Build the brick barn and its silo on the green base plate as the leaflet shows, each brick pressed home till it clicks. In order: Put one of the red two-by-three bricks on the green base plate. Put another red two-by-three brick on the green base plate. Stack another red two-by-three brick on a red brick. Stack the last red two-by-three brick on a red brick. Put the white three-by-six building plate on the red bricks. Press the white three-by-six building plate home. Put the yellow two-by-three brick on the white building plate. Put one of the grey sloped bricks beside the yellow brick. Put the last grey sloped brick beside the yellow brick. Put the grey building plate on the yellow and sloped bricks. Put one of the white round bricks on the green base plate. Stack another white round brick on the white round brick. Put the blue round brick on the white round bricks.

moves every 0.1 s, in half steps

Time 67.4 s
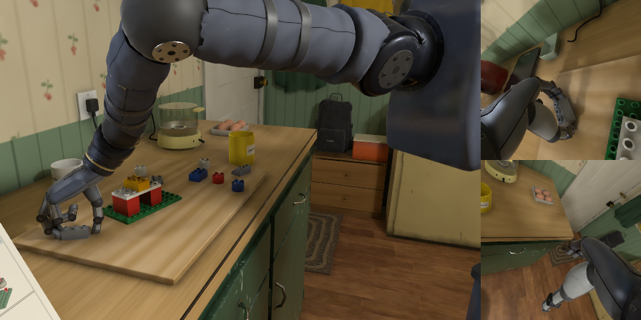C518 R597534545500600500451500587096t515488623i521606624m504606625r487607622l472604602e682518535 L422589419500600500598500519051t515488624i524422625m506421625r490459565l478461560e480496364

Lt500496500i500505500m500505500
Lt500496500i500505500m500505500
L501496503t499500500i500505500m500505500
L505482509500504500500t500494499i500502499m500502499
L513466516500510500500t501480496i499507498m500507497r500500498l501499498
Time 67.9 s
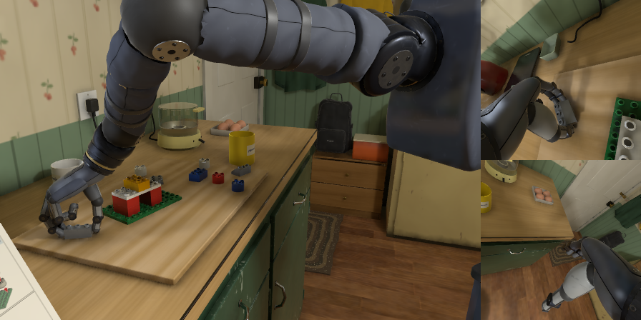C518 R597534545500600500451500587096t515488623i521606624m504606625r487607622l472604602e682518535 L423588419500600500598500518045t515487625i524427625m506427626r490459565l478461560e480495364

L527446533500522500500t503466492i499512497m500512496r500500497
L539430551500532500500t503465491i498516497m500515495l501500497
L550420567500540500500t503466490i498518496m499517494r500500497l501500497
L555420575500546500500m499518494r500500497
L558424583500552500500l500500498
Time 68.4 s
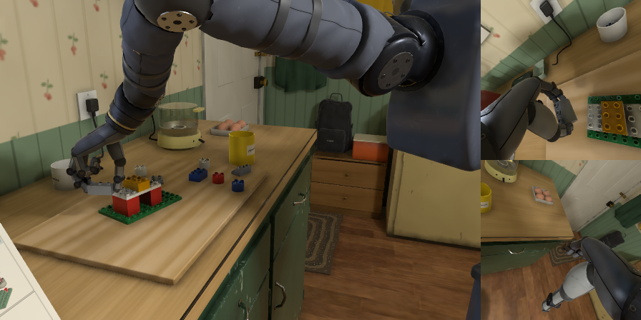C518 R597534545500600500451500587096t515488623i521606624m504606625r487607622l472604602e682518535 L433570433499600499599501488041t515483624i523426625m506426625r490459561l479461556e484487361

L563434587501554498500r500500497l500500498
L565466588501556498500
L562504585501554498500r500499497l500499498
L544542560501538498500
L520562530500518500500
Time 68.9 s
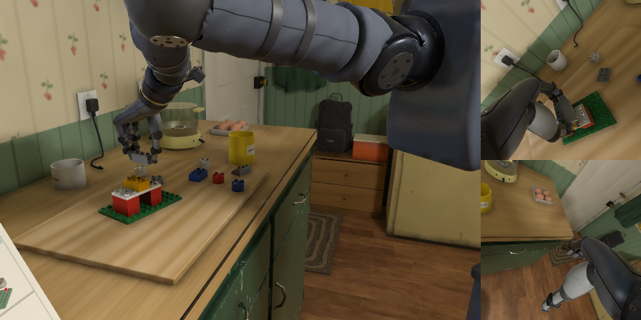C518 R597534545500600500451500587096t515488623i521606624m504606625r487607622l472604602e682518535 L449565455500600499583500445041t515483624i523426625m506426625r490459558l479460553e480493364

L507554509502506501500r500499498l500499498
L502536501
L500516500
hold
hold
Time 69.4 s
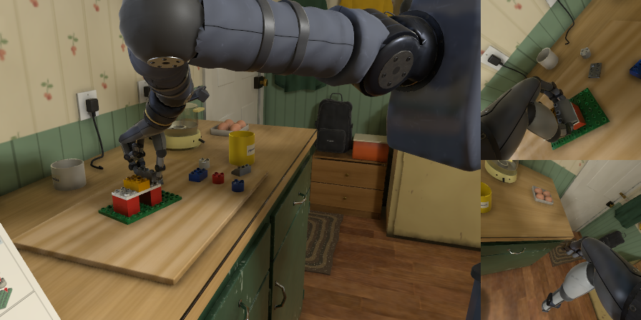C518 R597534545500600500451500587096t515488623i521606624m504606625r487607622l472604602e682518535 L449573456499600500582501442041t515483624i523426625m506426625r490458556l478459551e479497366

L500500500
hold
L497506497501500498500
L494512493502502496500
L494510493
L497504497
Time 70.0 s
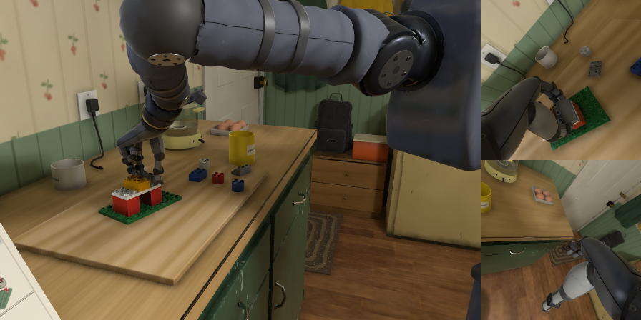C518 R597534545500600500451500587096t515488623i521606624m504606625r487607622l472604602e682518535 L449575455501600501581500442041t515483624i523426625m506426625r490458556l478459551e479497365

L498502499
L498502499
L501502498
L503502497
hold
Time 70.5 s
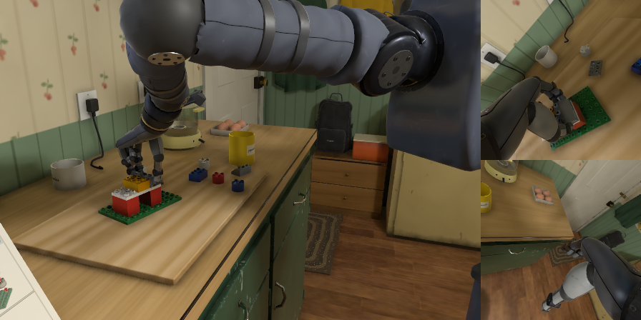C518 R597534545500600500451500587096t515488623i521606624m504606625r487607622l472604602e682518535 L448576455501600501581500442041t516483624i523426625m506426625r490458556l478459551e479497365

L503502499
L499502502
L497502503
hold
L500504500
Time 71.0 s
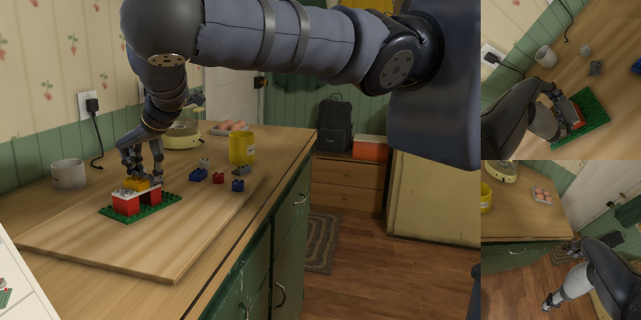C518 R597534545500600500451500587096t515488623i521606624m504606625r487607622l472604602e682518535 L448576455501600501581500442041t516483624i523427625m506427625r490458556l478459551e479497366

L502512501
L502520501
L501524498500500500500
L501530498
L500528500
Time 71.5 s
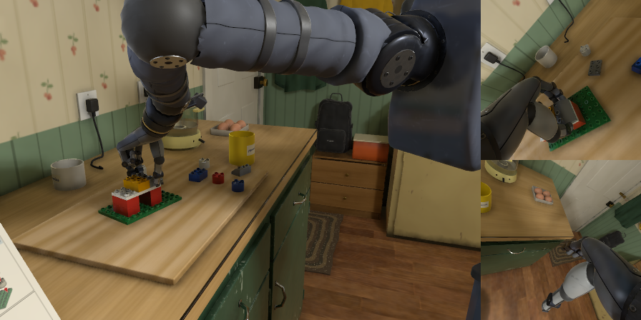C518 R598534545500600500451500587096t515488623i521606624m504606625r487607622l472604602e682518535 L448577455500600502581501442041t515483624i523427625m506427624r490458556l478459551e479498366

L501522498
L501512498
L500502500
L502500501
hold
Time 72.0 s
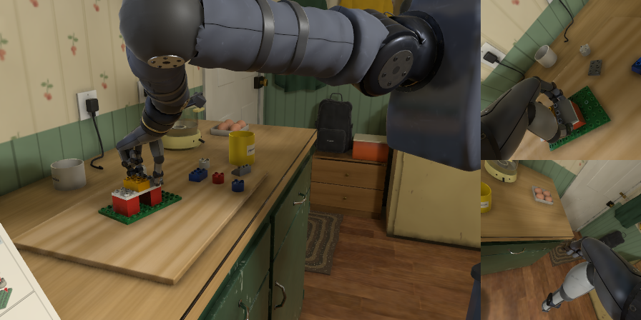C518 R597534545500600500451500587096t515488623i521606624m504606625r487607622l472604602e682518535 L448577455501600501581500442041t515483624i523427625m506427625r490458556l478459551e479497366

hold
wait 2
L498500499t502473494i499513497m500513496r500499500
Lt501491499i500504499m500504499
Lt500501500i500499500m500499500r500501500
L500498500t500502500i500498500m500498500r500501500
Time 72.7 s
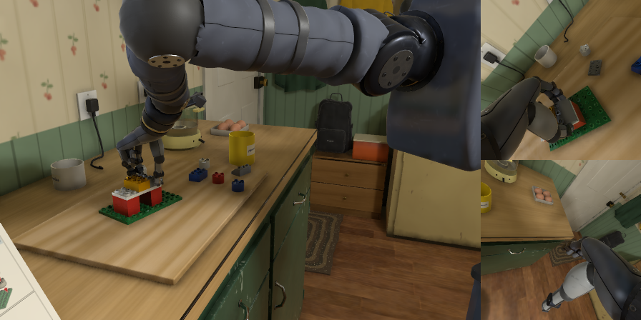C518 R597534545500600500451500587096t515488623i521606624m504606625r487607622l472604602e682518535 L448577455501600501581500442044t516485624i524426625m506426625r490458556l478459551e479497366

L502482501500502500500t500503500i500497500m500497500
L507462505500506500500t500503500i500496500m500496500
L521448522500520500500t500510500i500488500m500488500r500501502l500500503
L541446541500536500500t500511500i500486500m500486500r500501506l500501503
L558464557500552500500t500508500r500501505l501502506
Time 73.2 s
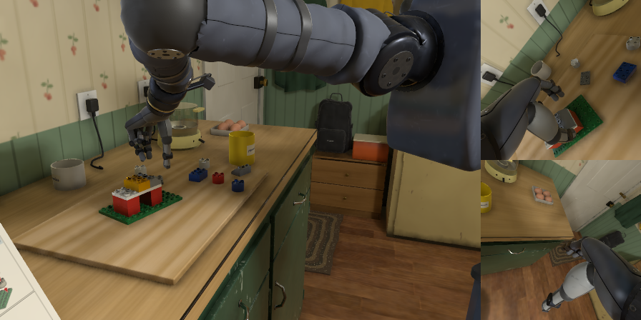C518 R597534545500600500451500587096t515488623i521606624m504606625r487607622l472604602e682518535 L455566461501600501569500427068t515496624i524412625m506412625r491460560l478459553e480495365

L569484568500562500500l500501504
L573502574500566500500r499500505l500500503
L573512574500568500500l500500502
L574520572500568500500
L575524573500568500500l500500502e485598567
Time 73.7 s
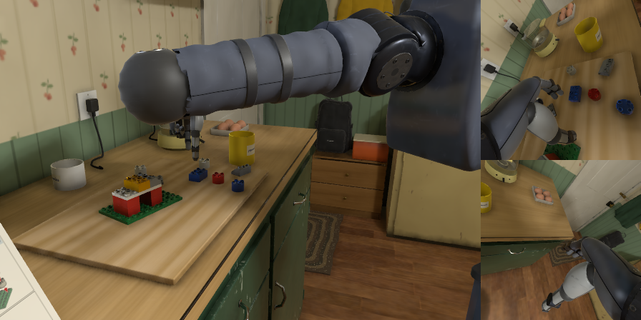C518 R597534545500600500451500587096t515488623i521606624m504606625r487607622l472604602e682518535 L474568480501600500514500401073t515497624i524410625m506409625r490460565l478460558e474516374

L575528573500568500500r500500501l501500501e491594579
L575530575502568501500
L575536573502568501500l501501501
L572536572501566503500
L565534562499558502500
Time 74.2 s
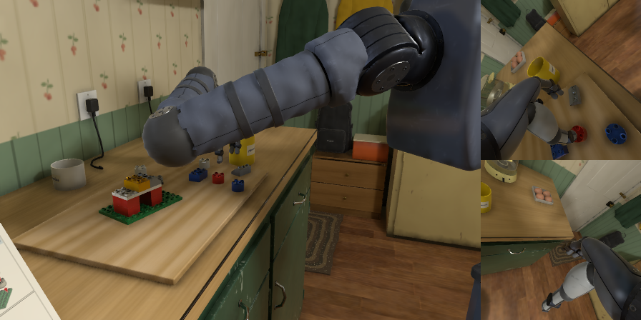C518 R597534545500600500451500587096t515488623i521606624m504606625r487607622l472604602e682518535 L493577500500600500454499411073t515497624i524409625m506409625r490460566l479461560e474539399

L555530554500550500500
L540524539502536501500
L527516524502524501500
L512508512500512500500
hold
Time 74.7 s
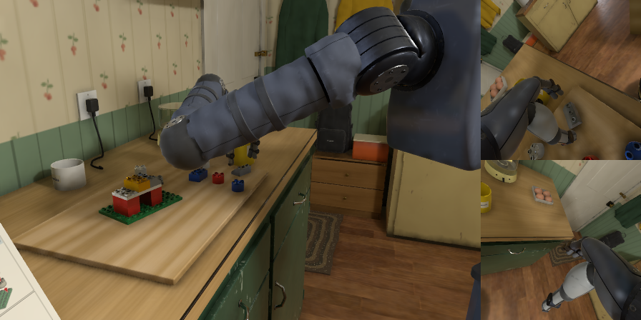C518 R597534545500600500451500587096t515488623i521606624m504606625r487607622l472604602e682518535 L502582507499600500434499425073t515497624i524409625m506409625r490460566l479461560e477545414

hold
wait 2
L499510497t500494500i500505500m500504500
L498518495501500498500t500493500i500506500m500505500
L497526497i500506500m500505500
L498528499t500494500i500506500m500505500
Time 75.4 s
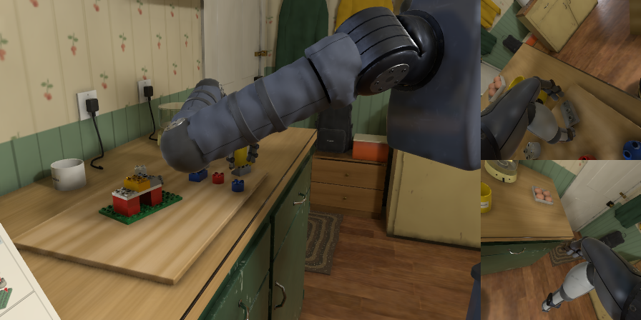C518 R597534545500600500451500587096t515488623i521606624m504606625r487607622l472604602e682518535 L501585507500600500434500425062t515492624i523415625m506414625r490460566l479461560e478546413

L500526500t500495500i500506500m500505500
L502520501t500495500i500505500m500505500
Lt500496500i500505500m500505500
L500504500t500496500i500505500m500504500
Lt500496500i500505500m500504500
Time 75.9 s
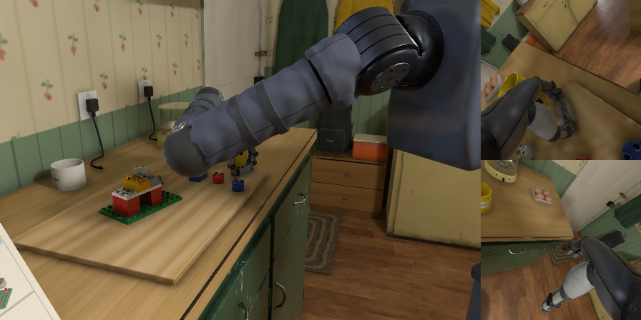C518 R597534545500600500451500587096t515488623i521606624m504606625r487607622l472604602e682518535 L501589507500600500434500425048t515485624i523423625m506421625r490460566l479461560e479548413

Lt500496500i500504500m500504500
Lt500501500i500499500m500504500
L499496497500498500500m500504500
L491484490500494500500t500493500i500503500m500502500r500500499
L483470480502486501500t501478496i499510498m500507498r500500497l500500498
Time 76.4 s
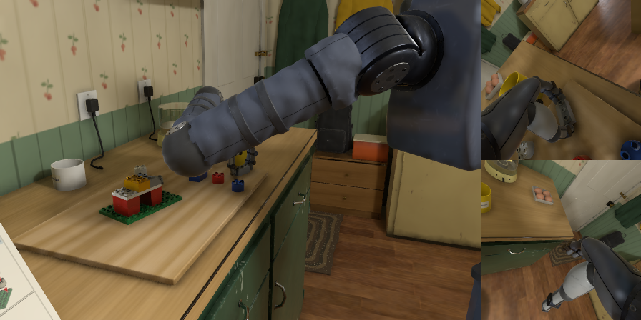C518 R597534545500600500451500587096t515488623i521606624m504606625r487607622l472604602e682518535 L500588506500600500435500424046t515485624i524424625m506425625r490460566l479461560e478547411

L464454461502472501500t502466491i499516497m500512496l501500497
L446444442500458500500t503466490i498517496m500515495r500500497
L433438428500448500500t503466490i498519496m499517495r500500497l501499497
L426434419500442500500r500500497
L420434416498440499500r500500497l500500498
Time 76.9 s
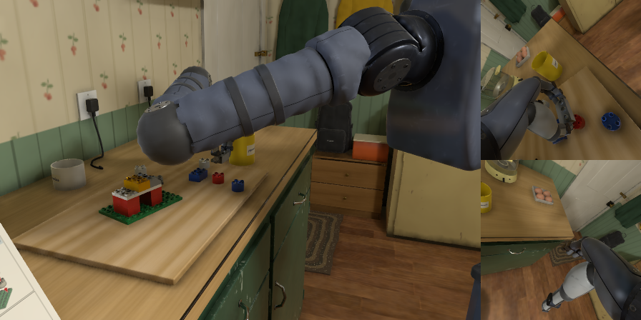C518 R597534545500600500451500587096t515488623i521606624m504606625r487607622l472604602e682518535 L486573491500600501470501405041t515482624i523425625m506425625r490460562l479460556e474533389

L420436416498438499500r500500497l500500498
L421442414500436500500
L420446412500436500500r500499497l500499498
L416450410500434500500e542350431
L413458409498432499500
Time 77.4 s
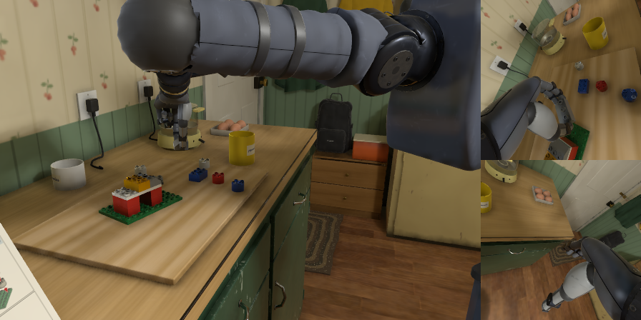C518 R597534545500600500451500587096t515488623i521606624m504606625r487607622l472604602e683518535 L464558467500600500528501404041t515482624i523426625m506425625r490460558l478460553e479496365

L412472406500432500500r500499499l500499498
L412490406500432500500
L417524413500436500500
L429558427498444499500r500499499l500499500
L453578452498464499500
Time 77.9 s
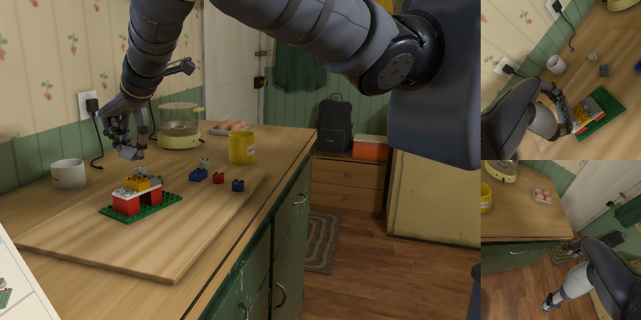C518 R597534545500600500451500587096t515488623i521606624m504606625r487607622l472604602e683518535 L442560444500600501577500436041t515482624i523426625m506425625r490458557l478459551e488481359

L477578477499482502500
L492560492499494502500
L498538499
L502518501
hold
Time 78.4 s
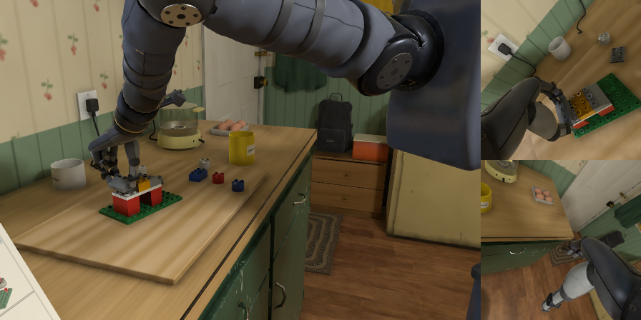C518 R597534545500600500451500587096t515488623i521606624m504606625r487607622l472604602e682518535 L439573441500600500582500442041t515482624i523426625m506425625r490458556l478458551e484487360

hold
hold
L501500503502500496500
L502502505504500495500
L502506505503500497500
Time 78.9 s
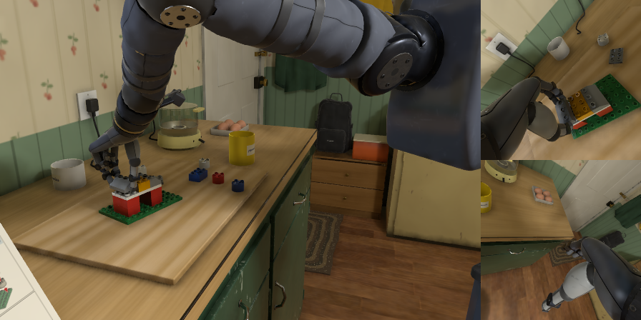C518 R597534545500600500451500587096t515488623i521606624m504606625r487607622l472604602e682518535 L440574442502600502582500442041t515482624i523426625m506425625r490458556l478458551e484487361

L505508504
L503508503
L503504503
L504502502
hold
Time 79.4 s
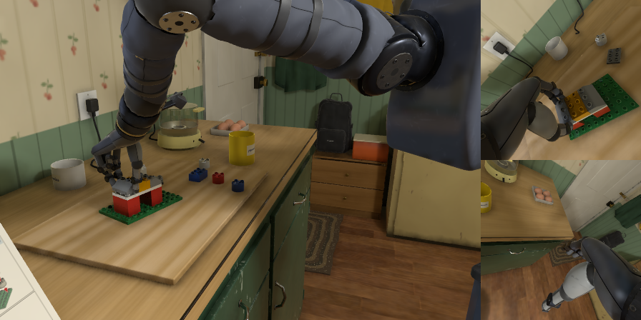C518 R597534545500600500451500587096t515488623i521606624m504606625r487607622l472604602e682518535 L440575443502600502582500442041t515482624i523426625m506425625r490458556l478458551e484488361

L500502500501500498500
L497502501
hold
hold
L501502498
L503502497
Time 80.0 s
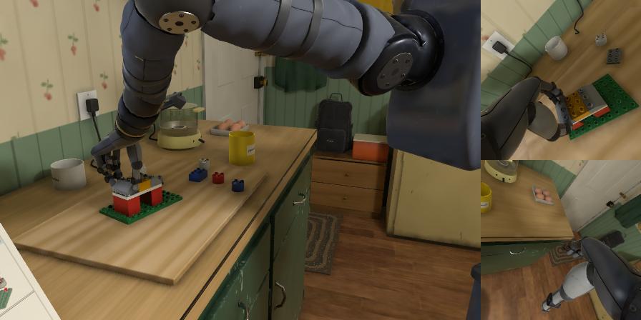C518 R597534545500600500451500587096t515488623i521606624m504606625r487607622l472604602e682518535 L440576443502600503582499442041t515482624i523426625m506425625r490458556l478458551e484488361

hold
L500504500
L498512499
L498520499
L498526499
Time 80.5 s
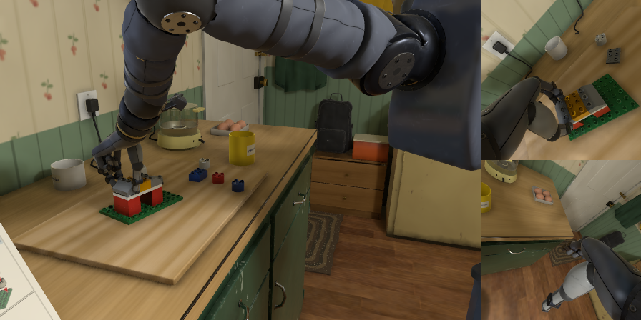C518 R598534545500600500451500587096t515488623i521606624m504606625r487607622l472604602e682518535 L441576443502600503582500442041t515482624i523426625m506426625r490458556l478458551e483488361

L498530499
L498528499
L498524499
L498512499
L498502499
L498500499
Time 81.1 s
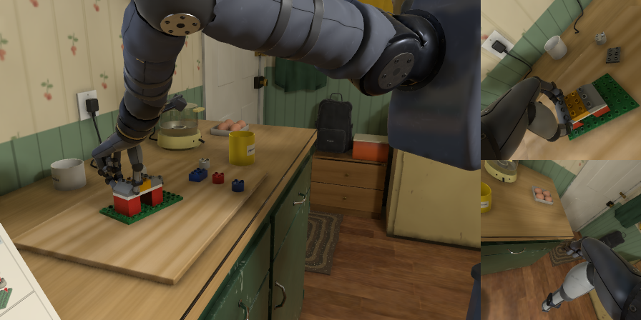C518 R597534545500600500451500587096t515488623i521606624m504606625r487607622l472604602e683518535 L440576443502600502582499442041t515482624i523426625m506426625r490458556l478458551e483489361

hold
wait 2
Lt502473493i499513497m500512496r500499500
L500500500t501491499i500505499m500504499
Lt500501500i500499500m500499500r500501500
L500498500t500502500i500498500m500498500r500501500
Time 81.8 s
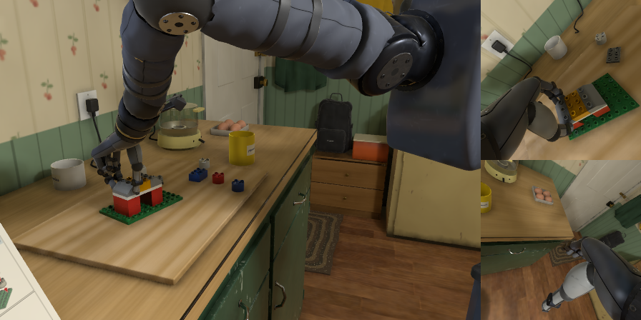C518 R597534545500600500451500587096t515488623i521606624m504606625r487607622l472604602e682518535 L440576443503600502582499442045t515484625i523425625m506424625r490458556l478458551e483488361

L500486500t500503500i500497500m500497500
L501474503t500504500i500496500m500496500
L501464507t500512499i500489500m500489500r500500503l501502502
L502464516t500511500i500488500m500488500r500501504l500501503
L503472523t500508500r500501507l501502505
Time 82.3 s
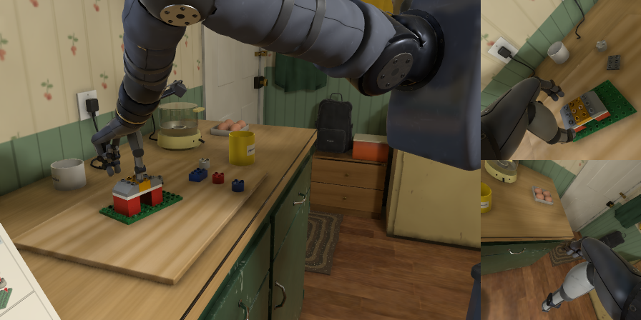C518 R597534545500600500451500587096t515488623i521606624m504606625r487607622l472604602e682518535 L441569445502600502582499442068t515496624i523412625m506412625r490459560l478459553e484486361

L502484525t500502500l500501503
L502492516r500501504l500500502
Ll500500502
Lr500500502
L500500500
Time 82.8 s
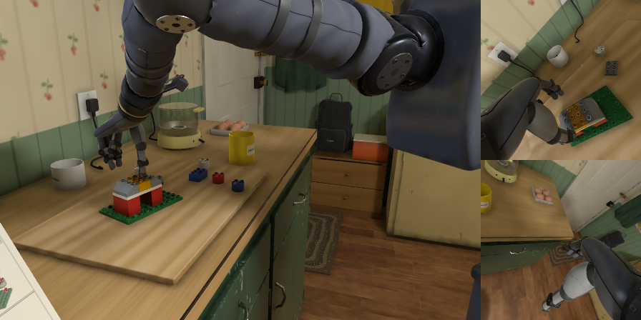C518 R597534545500600500451500587096t515488623i521606624m504606625r487607622l472604602e682518535 L441567448503600502582499442070t515496624i523410625m506410625r491460565l478460557e483488361

Ll500500502
Lt500502500i499497500m500506499
Lt500507501i497492501m499525490
Lt500512500i494489500m499540472l501501501
Lt500513498i493488498m500538458
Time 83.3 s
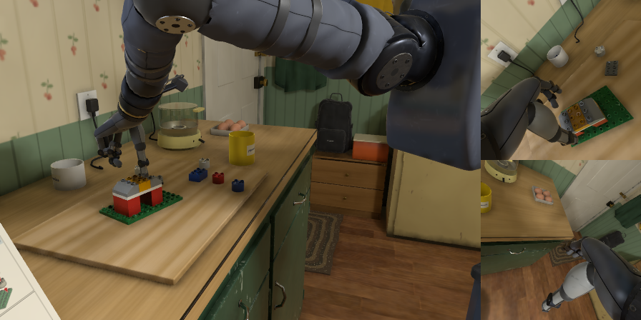C518 R597534545500600500451500587096t515488623i521606624m504606625r487607622l472604602e682518535 L441568448503600502582499442068t515505625i519400626m505443607r491460566l479461560e483488361

Lt500510498m501522465
Lm501507480
Lm501502493
Lm500501494
Lm500500495
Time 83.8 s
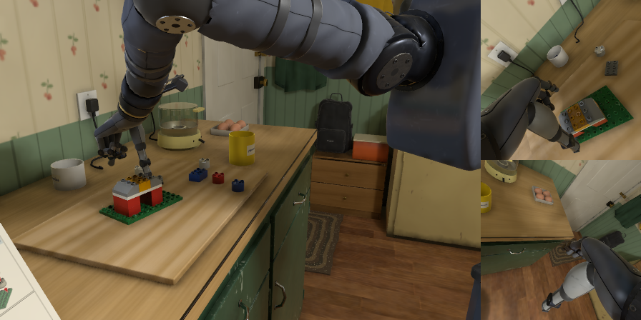C518 R597534545500600500451500587096t515488623i521606624m504606625r487607622l472604602e682518535 L441568448503600502582499442072t515513623i516395624m506457576r491460566l479461560e483488361

hold
hold
L503494523500512500500t500492502i499511502
L507490551500524500500t500488502
L509506582500538500500t500489501i500509501
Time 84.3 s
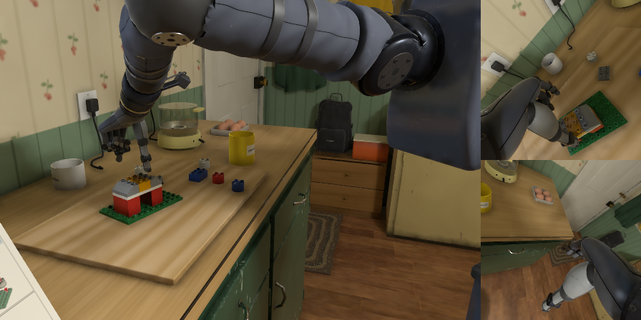C518 R597534545500600500451500587096t515488623i521606624m504606625r487607622l472604602e682518535 L442566455503600502574499433058t515504625i515405626m506456574r491460566l479461560e481491363

L511524602499548502500t500496500i500505500
L514540617499554502500t500497500
L514546617498556504500i500503500
L514546606498550504500t500491501i500508501m500500498r499500498l500499498
L513540588500542504500t500499500i500502500m501500500r499500500l500499500e492580581
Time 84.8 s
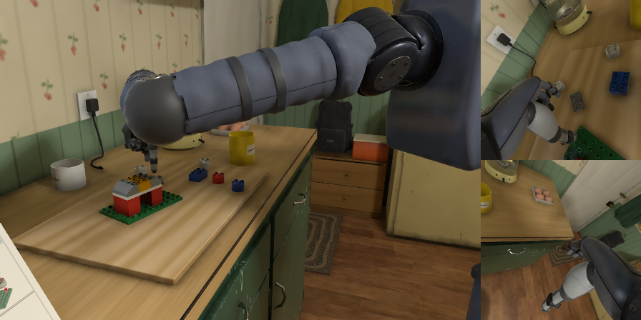C518 R597534545500600500451500587096t515488623i521606624m504606625r487607622l472604602e682518535 L445577484502600500536499407047t515497625i515412626m506456573r490460565l479461559e473525381

L511534561500530504500i500498500m500500501r500500501l500500501
L507526535501518503500t500503499m500500501l500501501
L503516514
L498504504502502501500
hold
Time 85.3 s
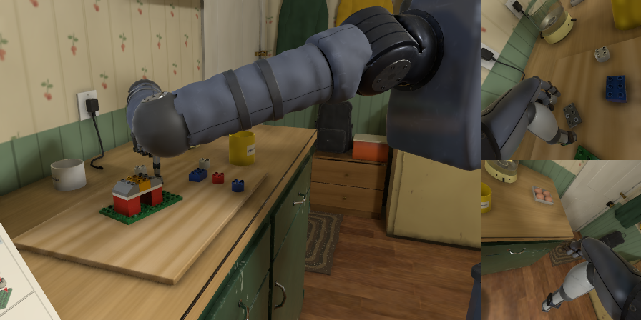C518 R597534545500600500451500587096t515488623i521606624m504606625r487607622l472604602e682518535 L446582490500600500524500403051t515499624i515408626m506456574r490460566l479461560e473532391

hold
L501514498t500498499i500502498
L500530496t500493493i500504496
L499542497i500505494
L500542500t500495493i500505492
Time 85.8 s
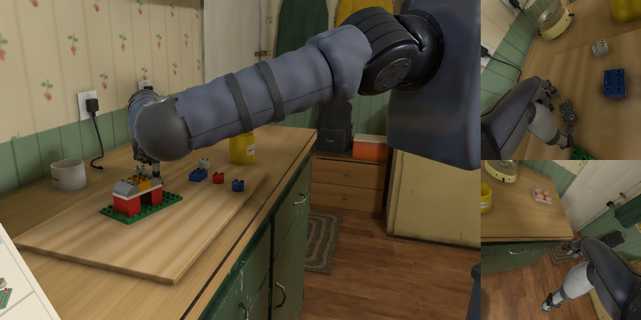C518 R597534545500600500451500587096t515488623i521606624m504606625r487607622l472604602e683518535 L446588490500600500524500403042t515492618i515414621m506456574r490460566l479461560e474534391

L502540501t500495492i500504493
L500534500t500494491i500504492
L501522498t500495492i500504493
L502518496t501495494i501505493
L499514497t501496497i501506496
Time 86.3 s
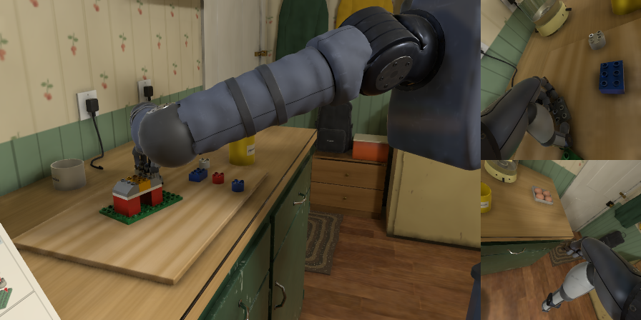C518 R597534545500600500451500587096t515488623i521606624m504606625r487607622l472604602e683518535 L446594490500600501524501403032t516485608i515419609m506456574r490460566l479461560e474536391

L499512497t501495498i501506498
Lt501495500i501505500
Lt500499500i500501500
L500508500t500496500i500504500m500500498r500500498l500499499
Lt500493499i501506499m500500497r500500497l501500497
L500498500t500492499i501507499m500500497
L501486498t501492498i501508498m500500497r500500497l501499497
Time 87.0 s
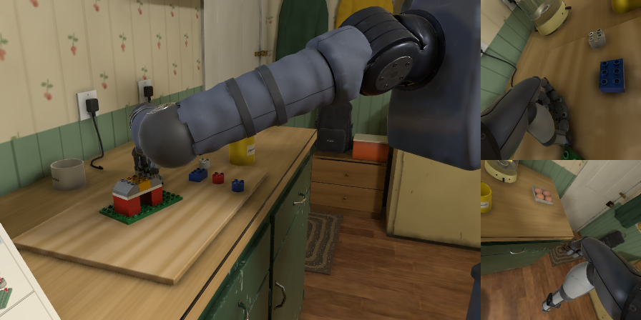C518 R597534545500600500451500587096t515488623i521606624m504606625r487607622l472604602e683518535 L446594490500600500524500403026t516481606i516424607m506456572r490460564l479461557e474536391

L502470496499498502500t501492498m500500497r500500497l501500497
L500454489500494500500m500500497
L499444462502482496500m500500497r500500497l500500498
L498438434503468493500
L496438407505456489500m500500497r499500497l500500498
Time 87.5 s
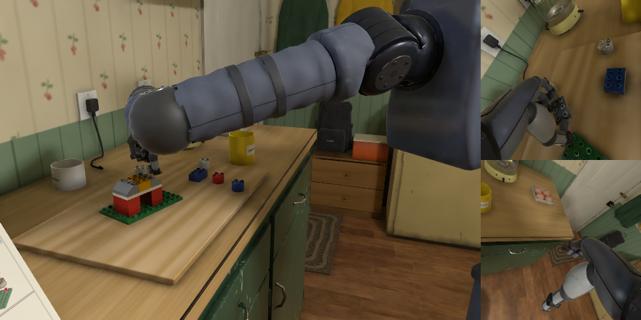C518 R597534545500600500451500587096t515488623i521606624m504606625r487607622l472604602e682518535 L446583482502600501537500407026t517481606i516424607m506456567r491460560l479460554e474527382

L496440392507450488500
L496444386507446488500m500500497r500499498l500499498
L500454387507446488500e543336440
L501472400508452491500e547378455
L499490421508462491500m500499499r499499499l500499499
